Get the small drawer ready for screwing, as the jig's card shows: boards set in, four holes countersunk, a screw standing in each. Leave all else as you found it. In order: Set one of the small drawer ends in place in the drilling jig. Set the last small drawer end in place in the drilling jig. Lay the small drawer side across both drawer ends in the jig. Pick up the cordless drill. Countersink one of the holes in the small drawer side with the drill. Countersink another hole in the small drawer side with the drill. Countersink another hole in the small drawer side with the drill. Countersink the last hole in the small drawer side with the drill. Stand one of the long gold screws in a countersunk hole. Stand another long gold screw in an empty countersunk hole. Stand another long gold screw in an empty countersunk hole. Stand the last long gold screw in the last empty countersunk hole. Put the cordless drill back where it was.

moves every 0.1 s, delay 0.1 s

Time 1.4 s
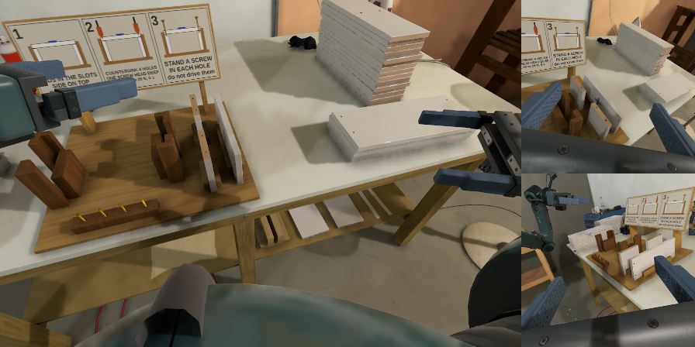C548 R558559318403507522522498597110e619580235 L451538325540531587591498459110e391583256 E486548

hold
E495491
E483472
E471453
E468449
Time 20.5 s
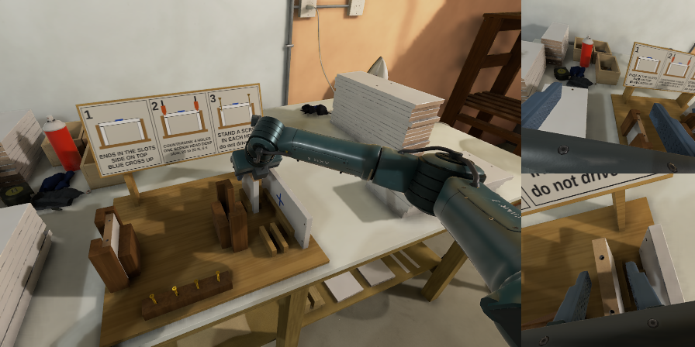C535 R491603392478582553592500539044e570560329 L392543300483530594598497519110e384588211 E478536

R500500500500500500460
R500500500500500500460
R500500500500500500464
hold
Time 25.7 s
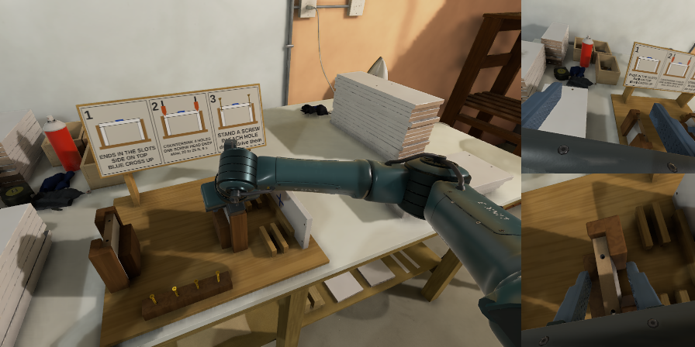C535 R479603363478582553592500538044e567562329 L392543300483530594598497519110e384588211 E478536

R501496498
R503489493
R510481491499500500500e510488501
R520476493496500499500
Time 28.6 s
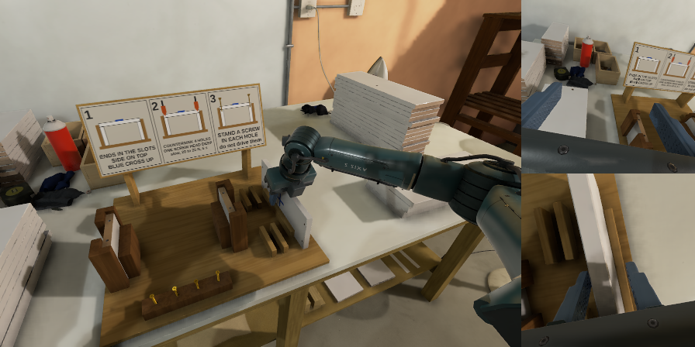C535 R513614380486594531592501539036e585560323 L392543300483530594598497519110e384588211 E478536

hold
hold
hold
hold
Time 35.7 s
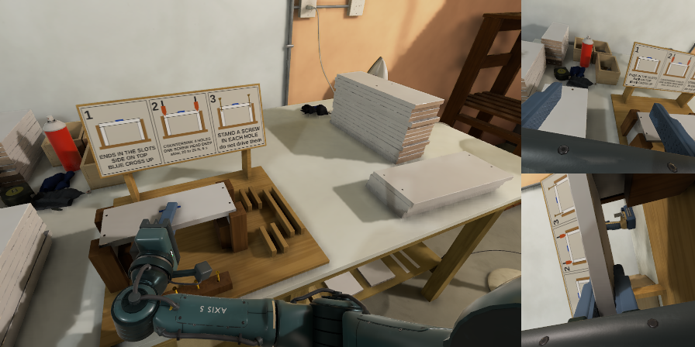C535 R453594352496500600498600500015e530604296 L392543300483530594598497519110e384588211 E478536

R500501500501500500500
hold
hold
hold
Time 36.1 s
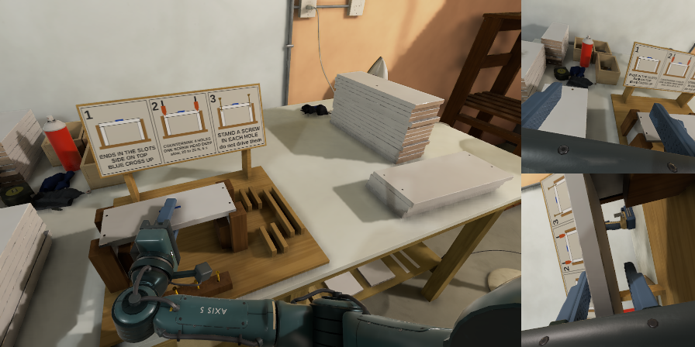C535 R453595352496499600499600501045e530604296 L392543300483530594598497519110e384588211 E478536

hold
hold
R502499495
R506498486
R510498474e509507495
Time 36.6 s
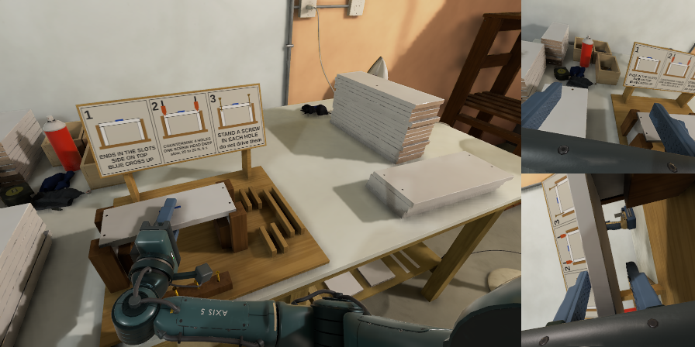C535 R454595349496499600498600501045e532605295 L392543300483530594598497519110e384588211 E478536

R515497463e512509491
R521491461499499501500e516510490
R527481469499498502500
R532474482498498502500e524508494
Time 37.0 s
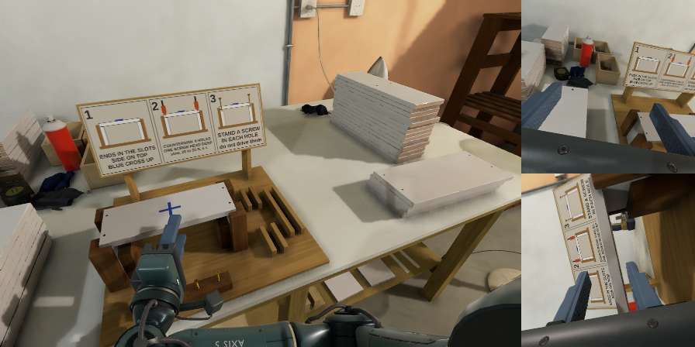C535 R463590334494500600497600499045e539609292 L392543300483530594598497519110e384588211 E478536

R536468495496498503500e525507493
R540467505496499503500
R542470510496500502500
R544477516495501502540
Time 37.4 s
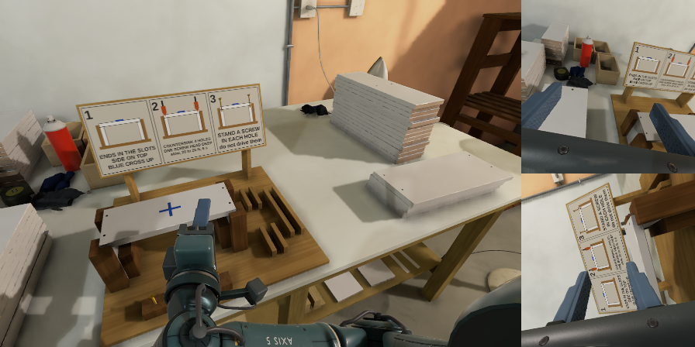C535 R481577335491507599493600493045e550610292 L392543300483530594598497519110e384588211 E478536

R546483522495503501540
R546491527495506499540
R544500532495508498540e528491509
R543506534495510498534e528491508
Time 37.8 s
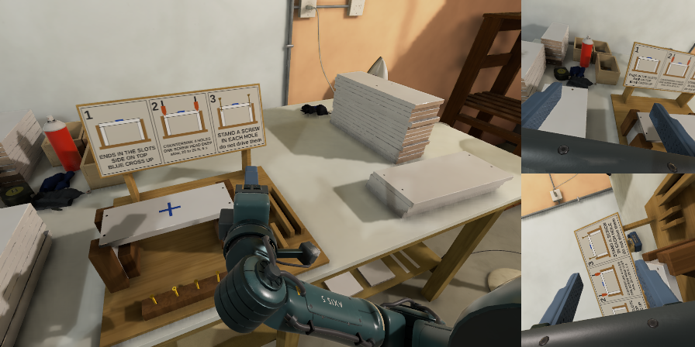C535 R500573347498515599493599485075e563607295 L392543300483530594598497519110e384588211 E478536

R544507533495510497500
R546507530495510496500
R548506526494510496500
R551504521494509496500
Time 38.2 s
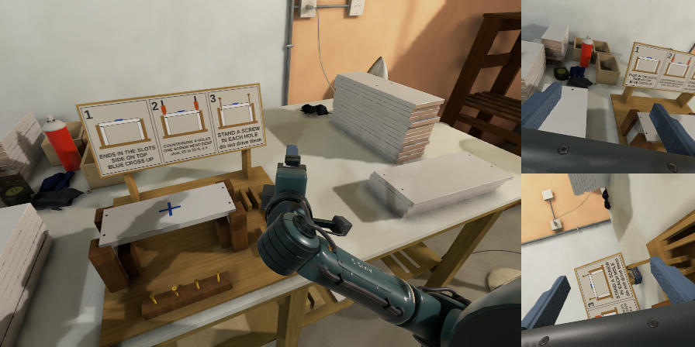C535 R520576360514522596496597478100e576603296 L392543300483530594598497519110e384588211 E478536

R553502517495509496500
R553501514495509497500
R554500512494508497500e534482494
R554498510494508496500
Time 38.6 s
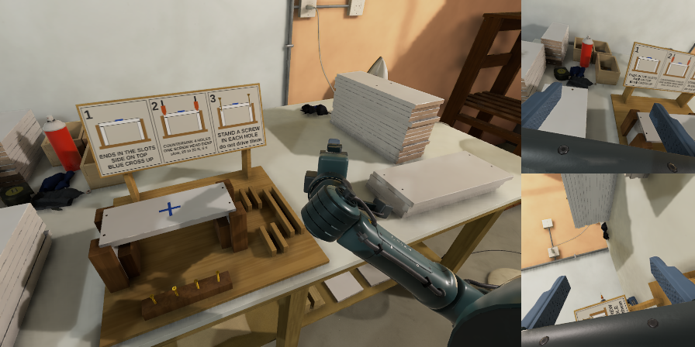C535 R544577367527529592498595470100e591597294 L392543300483530594598497519110e384588211 E478536

R554497508495508496500
R555497506495507496500
R555496504495507496500
R555495502495507496500
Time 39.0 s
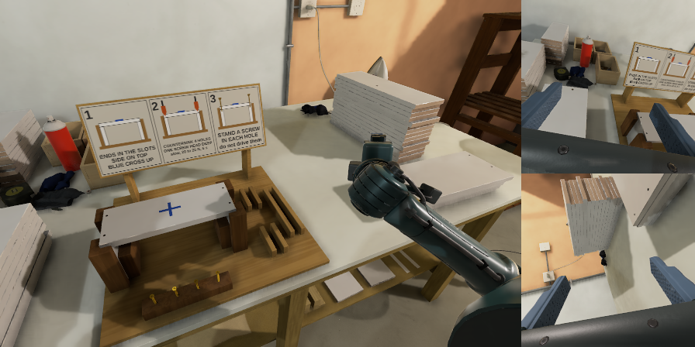C535 R568575370539534586500593463100e605588288 L392543300483530594598497519110e384588211 E478536

R554495500494507496500
R555495496494507496500
R554495492494507495500
R553495488493507494500
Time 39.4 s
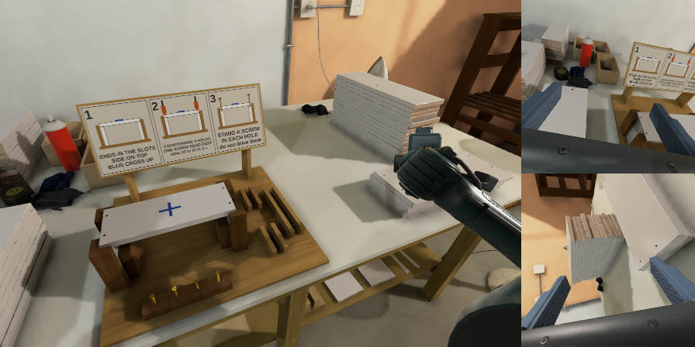C535 R592573369549539578503589454100e615581278 L392543300483530594598497519110e384588211 E478536

R553495483492507494500
R551496478492507494500
R549497474491506493500
R547496470490506493500
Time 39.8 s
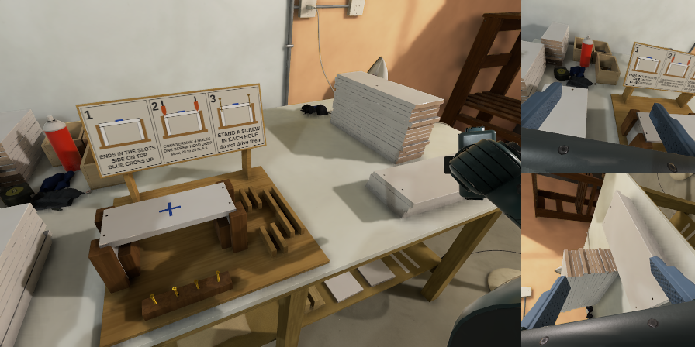C535 R615572360560542568506582443100e618582266 L392543300483530594598497519110e384588211 E478536

R545496466490506493500
R542497463490505492500
R539498460490505492500
R536497457490505492500
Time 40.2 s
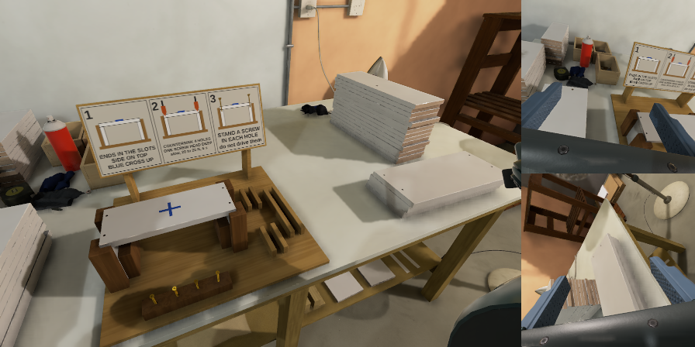C535 R634570344570544556510571430100e617584253 L392543300483530594598497519110e384588211 E478536

R534498456490504492500
R531498455490504492500
R529498455490504492500
R524498461491503493500
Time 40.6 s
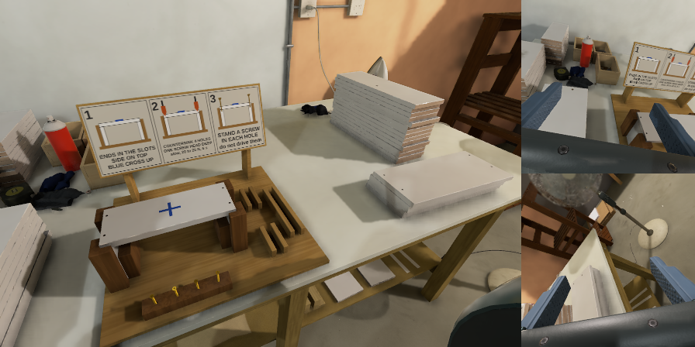C535 R648569324578543545514558420100e614585237 L392543300483530594598497519110e384588211 E478536

R517498471493502495500
R510499483496501497500
R504500493
hold
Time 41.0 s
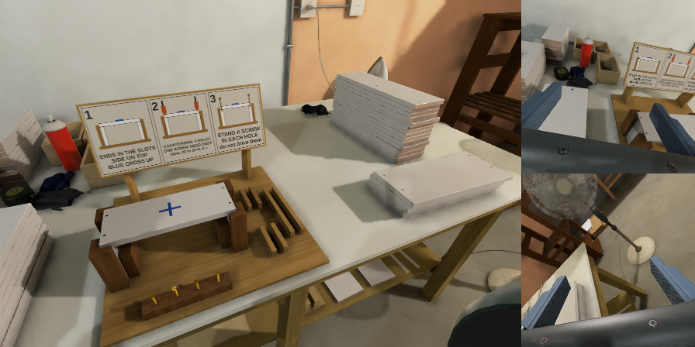C535 R653568315581542541516551416100e612584229 L392543300483530594598497519110e384588211 E478536

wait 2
B499498502
B498496506
B497494511
B495491515
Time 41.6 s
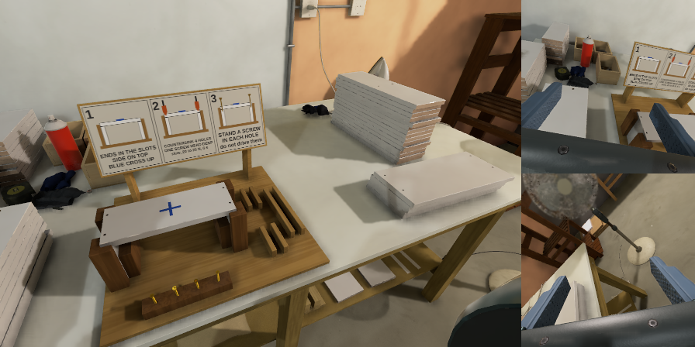C535 R653568315581542541516552416100e612584230 L392543300483530594598497519110e385588210 E478536

B494489519
B493486523
B492484527
B491481531
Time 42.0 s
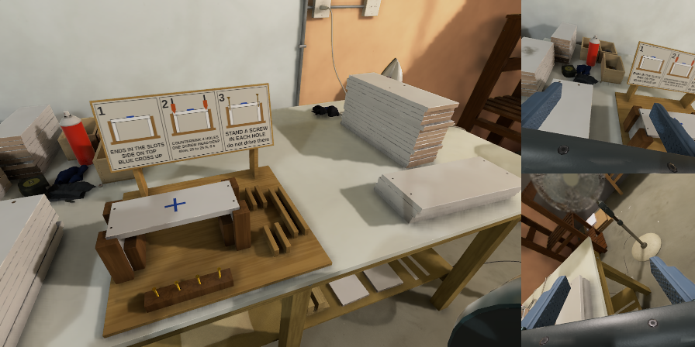C535 R653568315581542541516552416100e613584231 L392543300483530594598497519110e386588209 E478536

B490479535
B488477539
B487475542
B487472545
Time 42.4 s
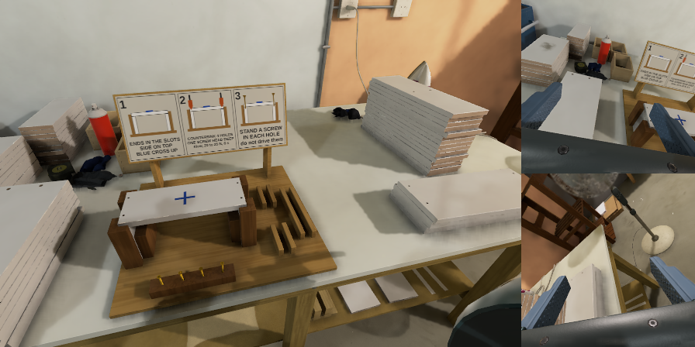C535 R653568315581542541516551416100e613584231 L392543300483530594598497519110e386588209 E478536

B486470548
B485469551
B484468554
B484466557
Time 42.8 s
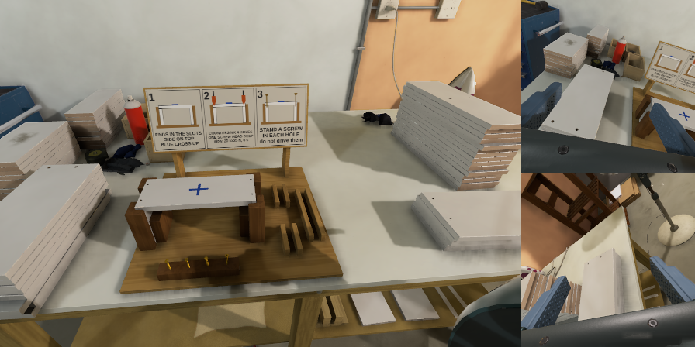C535 R653568315581542541515552416100e614584232 L392543300483530594598497519110e387588208 E478536

B484464559
B483463561
B482462562
B482461564
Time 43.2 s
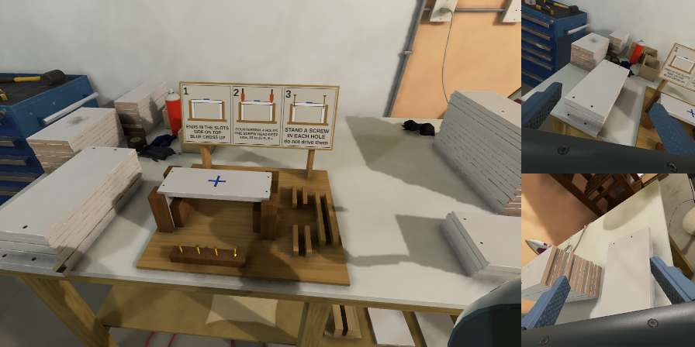C535 R653568315581542541515551416100e614584232 L392543300483530594598497519110e387588208 E478536

B482460565
B481460566
B481460566
B481460567
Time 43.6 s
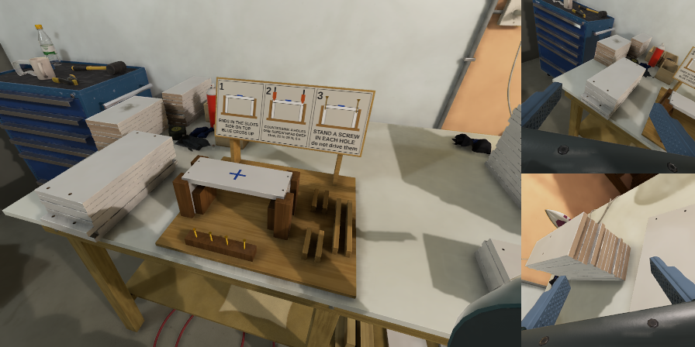C535 R653568315581542541515551416100e614584232 L392543300483530594598497519110e387588207 E478536

B482459567
B482459567
B481459566
B481460565
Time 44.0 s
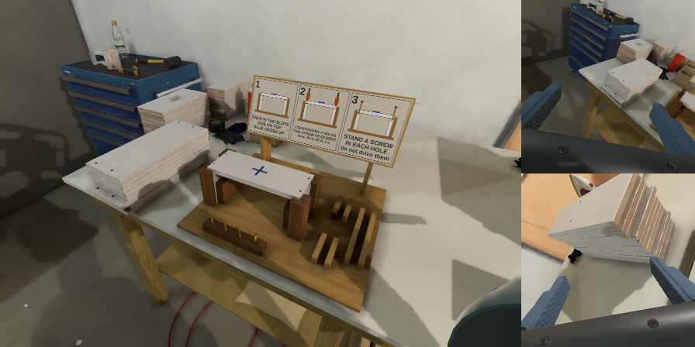C535 R653568315581542540515551416100e614584232 L392543300483530594598497519110e387588207 E478536

B482461564
B483462564
B483463562
B483464559
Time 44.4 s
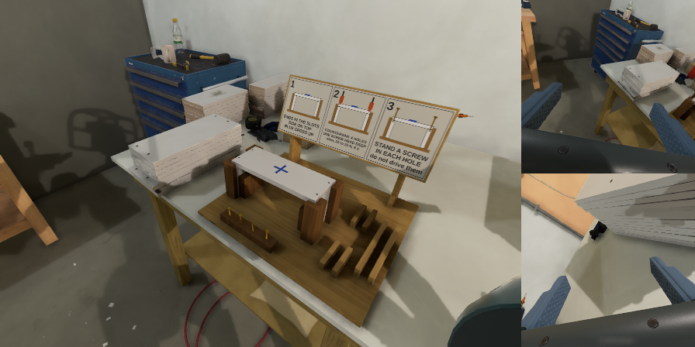C535 R653568315581542541515551416100e614584232 L392543300483530594598497519110e387588208 E478536

B483465557
B484466556
B485468553
R500500500 B486470549
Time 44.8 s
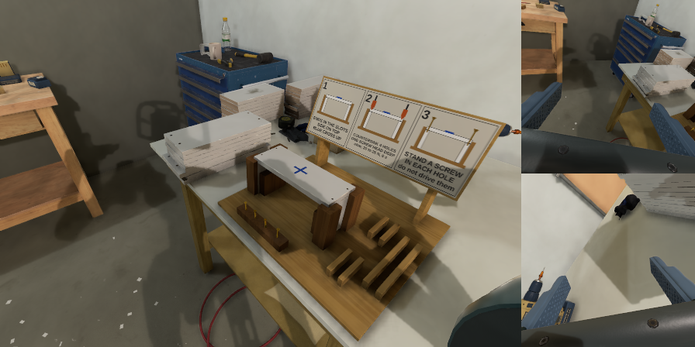C535 R653568315581542541515552416100e613584232 L392543300483530594598497519110e386589208 E478536

B486472546
B487474543
B488476541
B489478537
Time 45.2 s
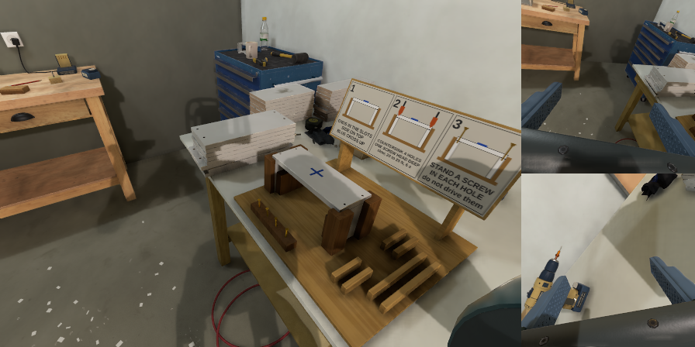C535 R653568315581542541515552416100e613584231 L392543300483530594598497519110e386588209 E478536

B490481533
B491483529
B493485525
B494487521
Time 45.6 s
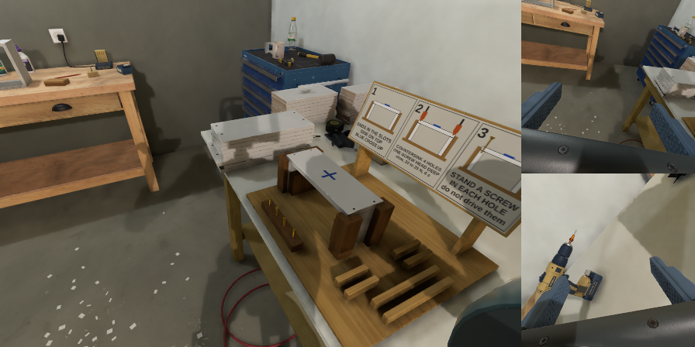C535 R653568315581542541515552416100e612584230 L392543300483530594598497519110e385588210 E478536

B495490517
B496493512
B497495508
hold
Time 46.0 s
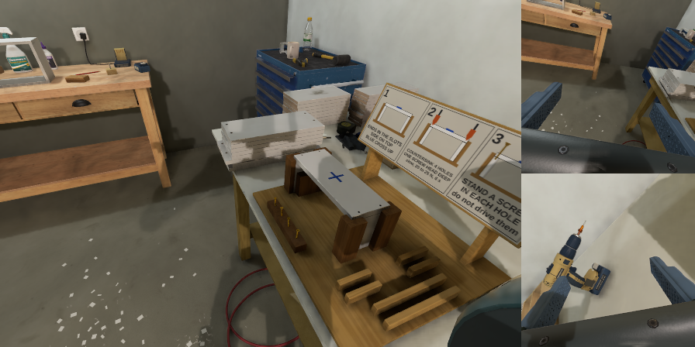C535 R653568315581542541515552416100e612584230 L392543300483530594598497519110e384588210 E478536

hold
hold
hold
hold
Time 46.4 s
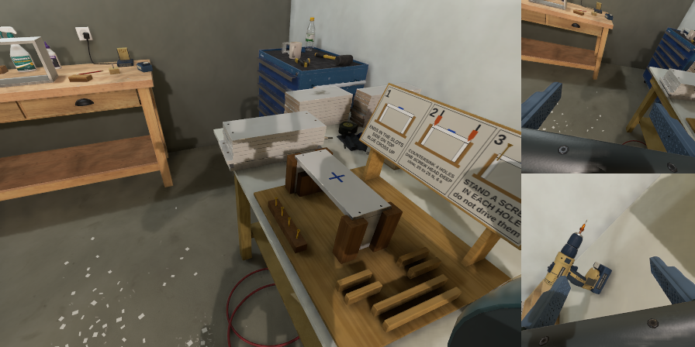C535 R653568315581542541516552416100e612584229 L392543300483530594598497519110e384588211 E478536

R509503498500499497500
R519506498500498493500e488510490
R528510500500496490500e483516491
R532513505499493487500e484512489
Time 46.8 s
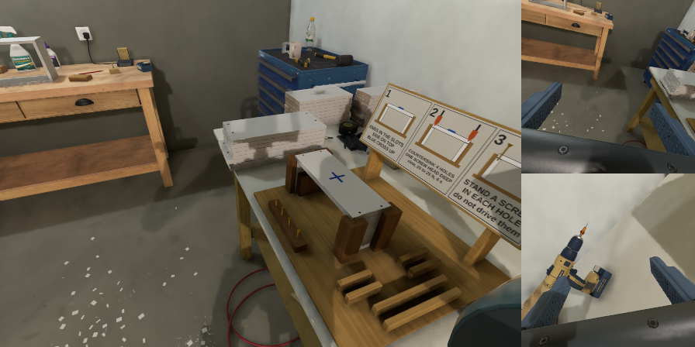C535 R658570315583536543521550416100e607588226 L392543300483530594598497519110e384588211 E478536

R532517513498491486500
R530519520497489486500
R525521528497487488500
R520522534496487489500
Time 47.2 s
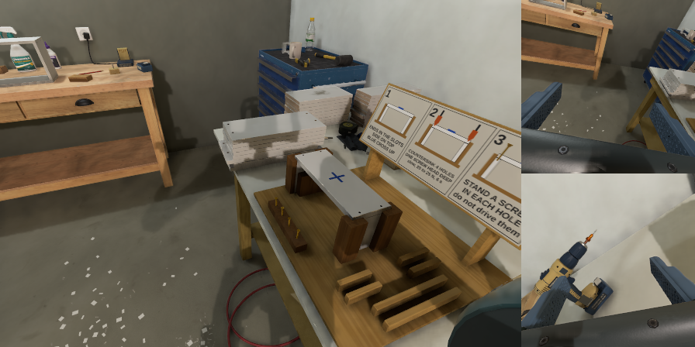C535 R672578321582521553542541419100e606589225 L392543300483530594598497519110e384588211 E478536

R515522540495486490500
R511521544494485491500
R508521547494485492500
R505522548494485493500
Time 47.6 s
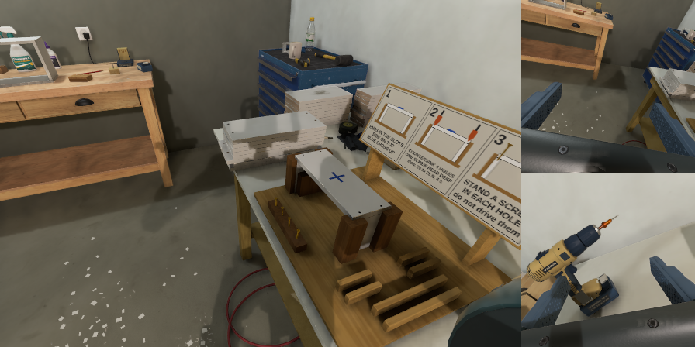C535 R678588339571515569564527428100e612586234 L392543300483530594598497519110e384588211 E478536

R503520547494486494500
R501517543494488495500
R500513535495490497500
R500509524496493498500
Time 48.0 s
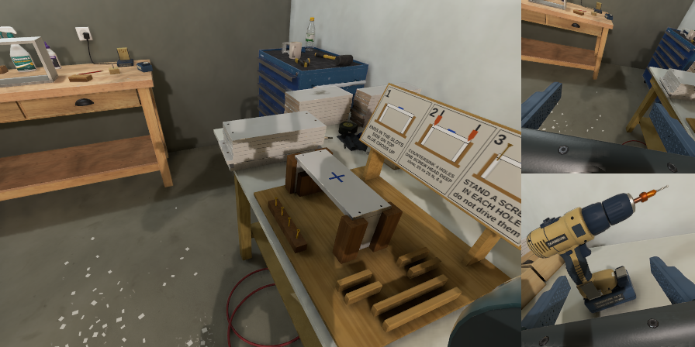C535 R679596358558516580578515440100e618582247 L392543300483530594598497519110e384588211 E478536

R500505512
hold
hold
hold
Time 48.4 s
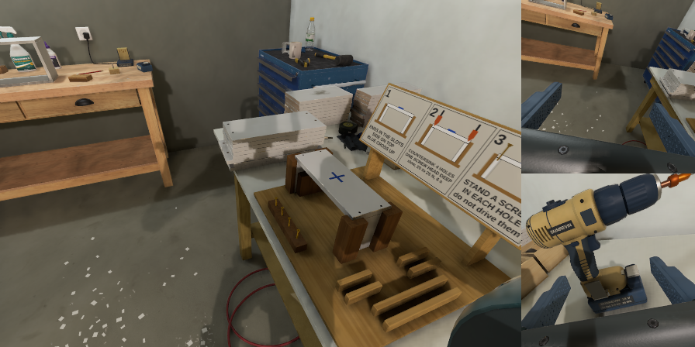C535 R679598363555517582581513443100e619580250 L392543300483530594598497519110e384588211 E478536

R500501510
R500504520500501500500
R500507531500503500500
R501508538500503500485
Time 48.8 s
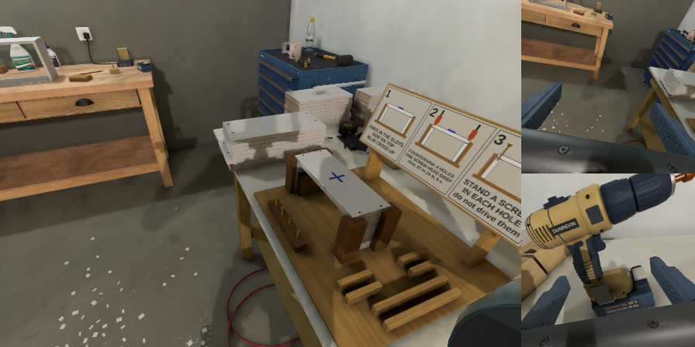C535 R679600371556517581580513442100e618582259 L392543300483530594598497519110e384588211 E478536

R504507537500502499500
R508506530
R509505523500501500500
R508503517
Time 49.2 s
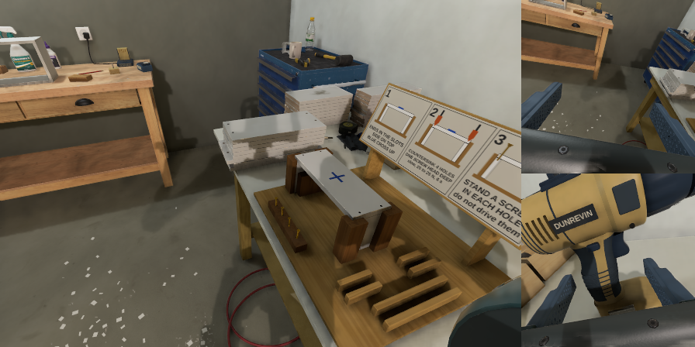C535 R682603385558517580579513440085e614583276 L392543300483530594598497519110e384588211 E478536

R505502510
hold
hold
R500500500500500500460
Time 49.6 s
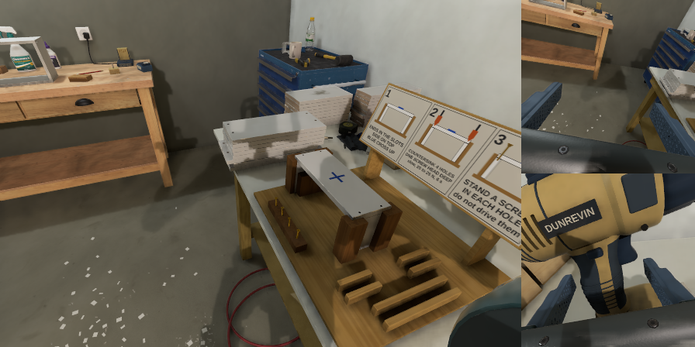C535 R683604388558517580579513440085e613582280 L392543300483530594598497519110e384588211 E478536

R500500500500500500460
R500500500500500500460
R500500500500500500460
R500500500500500500460
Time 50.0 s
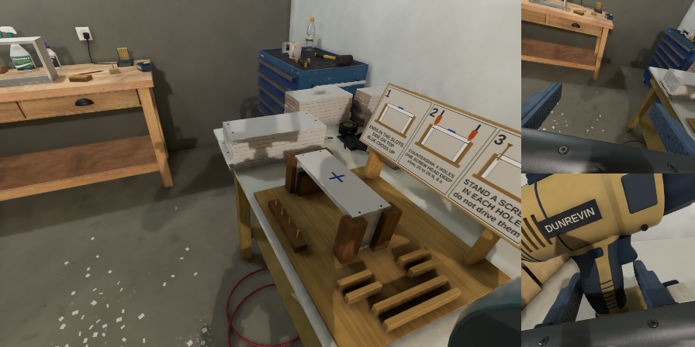C535 R683604388558517580579513440052e613582281 L392543300483530594598497519110e384588211 E478536

R500500500500500500460
R500500499500500500490
R500500499500500500490
R500500499500500500490
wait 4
R501490495
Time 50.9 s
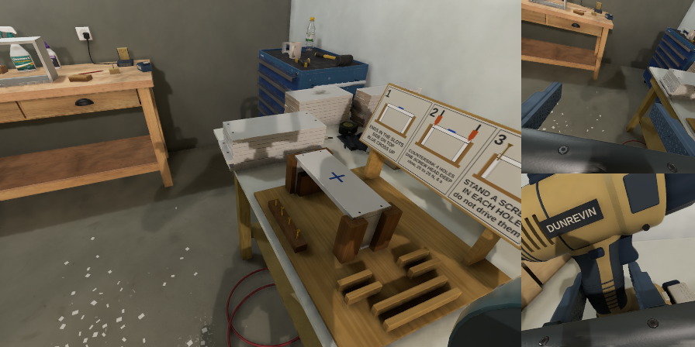C535 R683603388558517580579513440049e613582280 L392543300483530594598497519110e384588211 E478536

R502479491501501501500e512491484
R509462489504503503500e516482484
R515446488506505504500e518474487
R518438487508507506500
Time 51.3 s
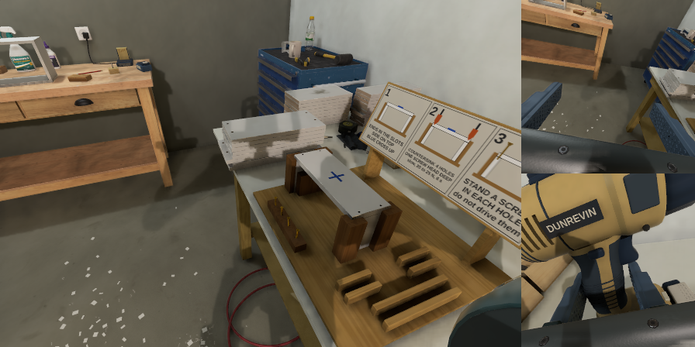C535 R687593382561518577574521436049e619576273 L392543300483531594598498519110e384588210 E478536

R518439486509507508500
R513439487509505508500
R505438488508503507500
R495438490508501506500
